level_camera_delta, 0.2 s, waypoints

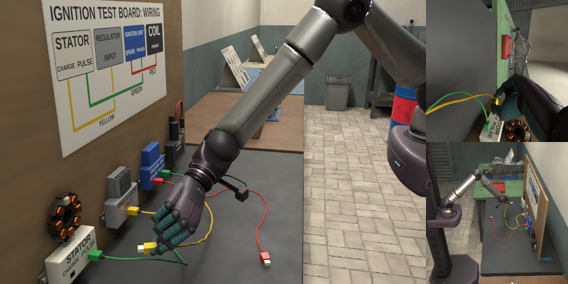R -107 415 621, -73 67 -11, 15 0 -99, 3, tips 14 35 124, 16 61 125, 7 45 63, -10 43 56, -22 42 51. Base. Camera 515, 0 32 95, 100 0 0

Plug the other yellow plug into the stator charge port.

R444494463500527500497t502517494i502483493m500500501r500500500l500500500 B500500500
